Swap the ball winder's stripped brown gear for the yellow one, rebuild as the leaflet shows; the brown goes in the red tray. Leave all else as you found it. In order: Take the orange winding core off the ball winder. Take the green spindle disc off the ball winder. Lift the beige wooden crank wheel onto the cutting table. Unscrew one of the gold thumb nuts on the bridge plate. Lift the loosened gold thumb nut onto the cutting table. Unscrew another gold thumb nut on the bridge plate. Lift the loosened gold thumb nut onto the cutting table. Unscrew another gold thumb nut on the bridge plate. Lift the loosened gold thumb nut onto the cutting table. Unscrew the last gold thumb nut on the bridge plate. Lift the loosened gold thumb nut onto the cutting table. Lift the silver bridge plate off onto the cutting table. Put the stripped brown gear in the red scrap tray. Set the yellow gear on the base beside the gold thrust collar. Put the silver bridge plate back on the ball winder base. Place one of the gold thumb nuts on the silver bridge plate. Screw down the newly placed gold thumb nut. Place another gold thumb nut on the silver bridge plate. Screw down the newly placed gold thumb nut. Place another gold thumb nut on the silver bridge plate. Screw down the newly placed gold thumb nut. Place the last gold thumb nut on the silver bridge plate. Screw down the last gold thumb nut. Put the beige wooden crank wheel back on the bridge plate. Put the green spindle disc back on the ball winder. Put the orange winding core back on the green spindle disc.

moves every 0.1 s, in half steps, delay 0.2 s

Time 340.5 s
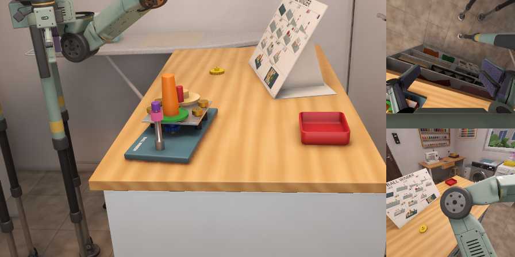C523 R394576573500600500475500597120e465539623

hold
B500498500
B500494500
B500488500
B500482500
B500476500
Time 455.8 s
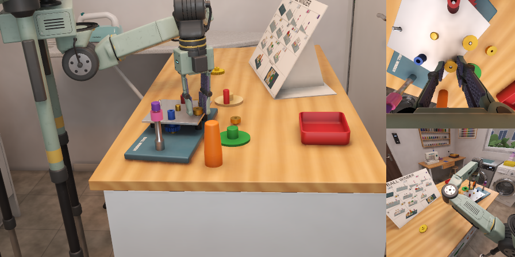C523 R498598511500600500593500537026e495561598

R502500501500498500492
R502500501500496500500
R502500501500460500500
R503500500500412500500
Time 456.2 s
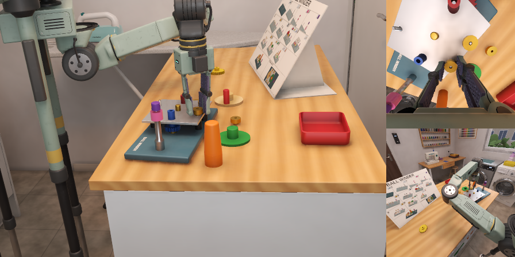C523 R498598511500600500593500538026e495561599

R502500501500386500500e488464508
R502500501500378500500
R502500501500378500500
R502500501500378500500
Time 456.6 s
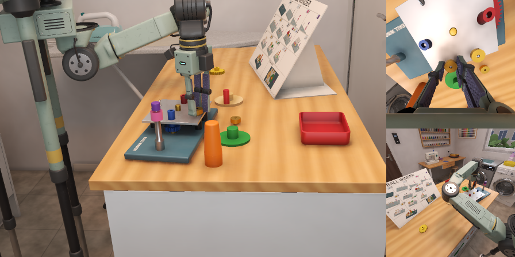C523 R498598511500600500553500585026e494557600

R502500501500378500500
R502500501500378500500e496488502
R502500501500380500500e500498500
R502500501500376500500e503504500
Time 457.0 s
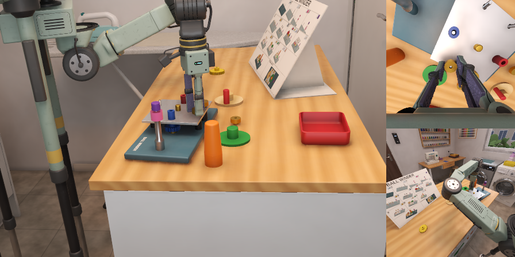C523 R498598511500600500467500594026e491549601

R502500501500378500500e499498502
R502500501500380500500e501504498
R502500501500378500500e500500500
R502500501500378500500e503506500
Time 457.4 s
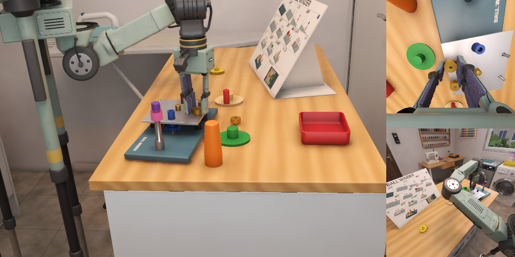C523 R498598511500600500406500533026e491549601

R500500500500376500500
R500500500500380500500e499498502
R500500500500380500500e499496502
R500500500500378500500e503506500
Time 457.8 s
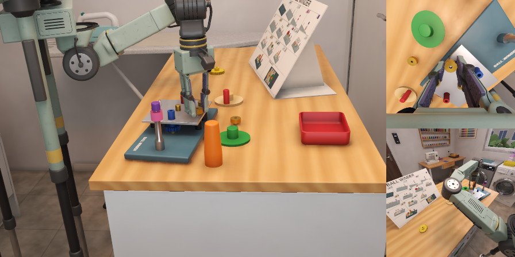C523 R498598511500600500415500447026e491549601

R500500500500380500500e499498502
R500500500500378500500e501506498
R500500500500378500500e499498502
R500500500500380500500e503506500
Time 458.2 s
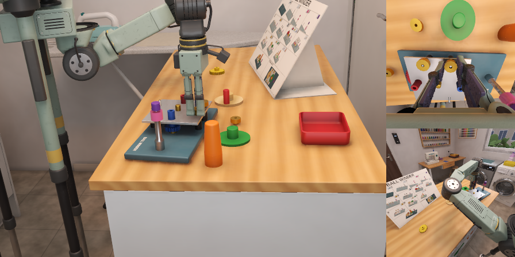C523 R498598511500600500489500401026e491549601

R500500500500378500500
R500500500500382500510e490480502
R500500500500416500507
R502500501500466500500
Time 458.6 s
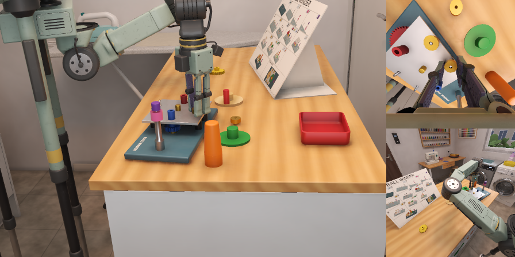C523 R498598511500600500570500429026e491549601

hold
R500500500500504500500
R498500499500540500500
R500500500500586500500
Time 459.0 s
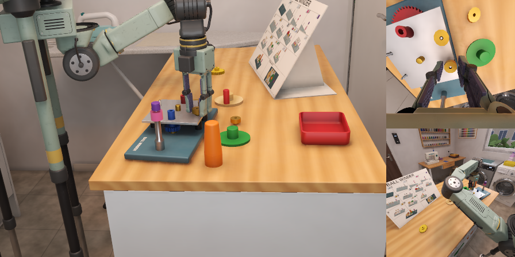C523 R498598512500600500586500449033e490546601

R500500500500612500500
R500500500500618500500
R500500500500618500500e515538492
R500500500500620500500
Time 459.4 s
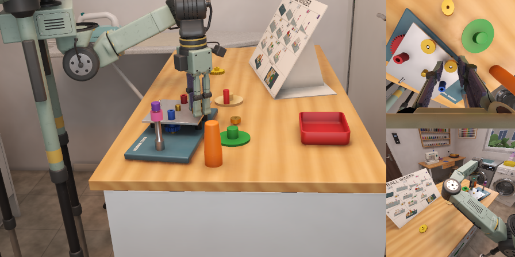C523 R498598512500600500539500408033e492551601

R500502500500620500500
R500502500501618498500e503506497
R498500499501618498500
R500500500500620500500e501502498
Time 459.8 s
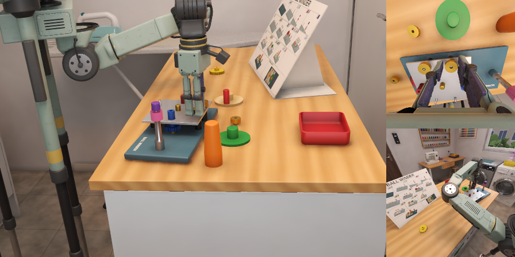C523 R498598512500600500454499411033e495558600

R500500500500620500500e499496502
R502500501500618500500
R500500500500618500500e499496502
R501502498500618500500
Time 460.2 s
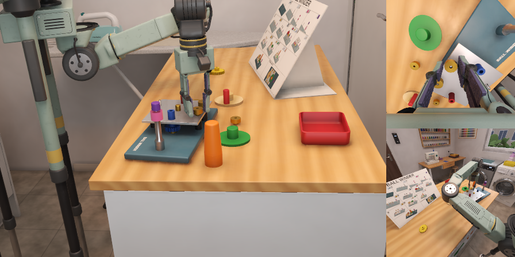C523 R498598512500600500402500479033e495558599

R500498500500618500500e500502500
R500500500500618500500e499496502
R502500501500620500500
R500500500500620500500e499496502
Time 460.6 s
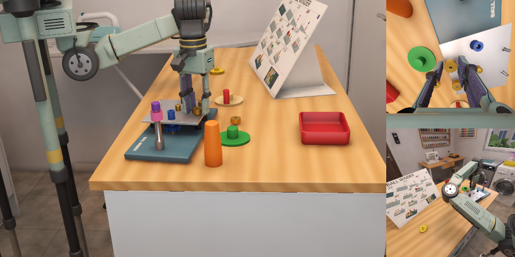C523 R498598511500600500421500561033e495559599

R500500500500620500500e497494503
R500498500500618500500
R498500499500620500500e500498500
R500502500500616500486
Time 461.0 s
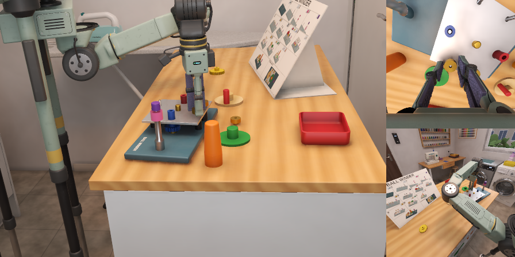C523 R498598512500600500497500600033e494558599

R500500500500582500500
R500500500500534500500
hold
R502500501
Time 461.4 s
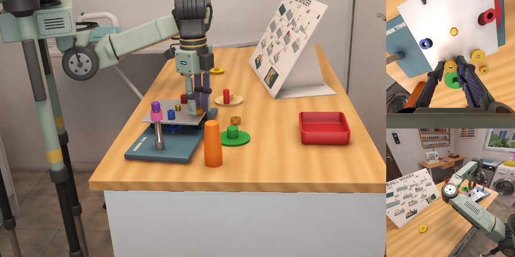C523 R498598511500600500561501579027e495560599

hold
R502500501500496500492
R502500501500458500500
R502500501500412500500
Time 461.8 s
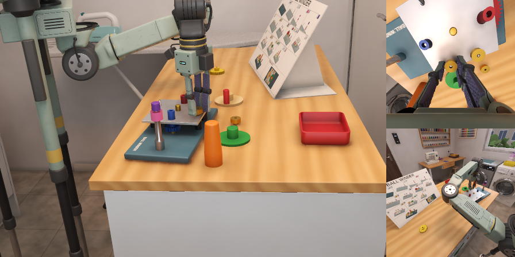C523 R498598511500600500562500579026e495560599

R502500501500388500500
R502500501500382500500e485460508
R502500501500380500500
R502500501500380500500
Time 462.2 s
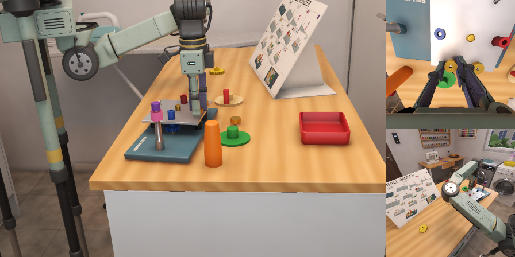C523 R498598511500600499504501600026e494556600

R502500501500380500500e495488503
R500500500500378500500
R500500500500382500500e501502498
R500500500500382500500
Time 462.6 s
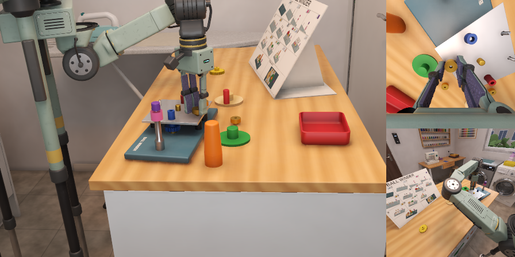C523 R498598511500600500425500566026e491550601

R500500500499382502500e503508500
R500500500500382500500e502504501
R500500500500382500500e504508498
R500500500500380500500e500498500
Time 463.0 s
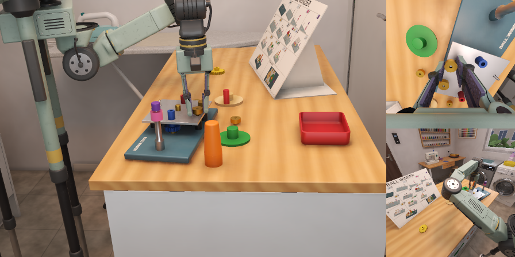C523 R498598512500600500401500485026e491549601

R500500500500380500500e499498502
R501500498500380500500e499498502
R501500498500382500500e500502500
R501500498500382500500e500500500
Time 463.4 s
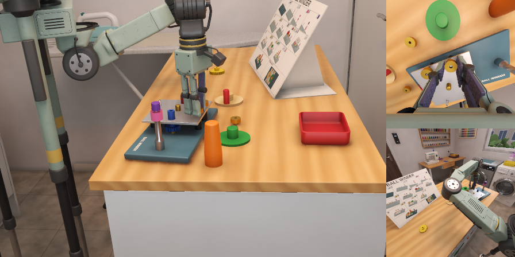C523 R498598512500600500449500414026e491549601

R501500498498384499500e502502501
R501500498498382499500e500500500
R503500500500380500500e496494502
R503500500500386500500e500500500
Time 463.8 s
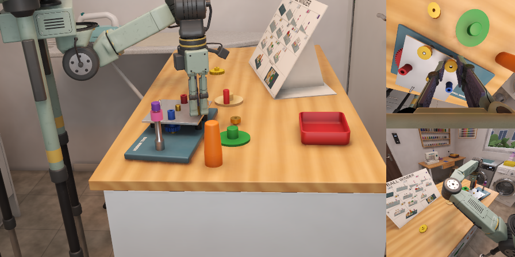C523 R497598512500600500534500406026e491549601

R503498500500418500500
R503496500500468500500
R502494501
R502496501500500497500
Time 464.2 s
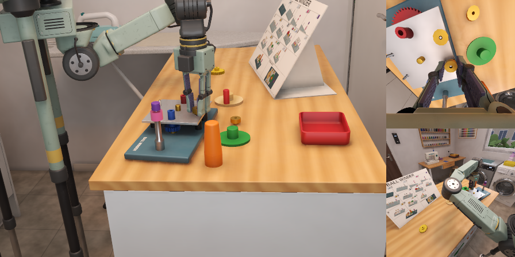C523 R498598511499600500585501448026e491549601

hold
hold
R503490500500528500500
R503478500500558500500e508518494
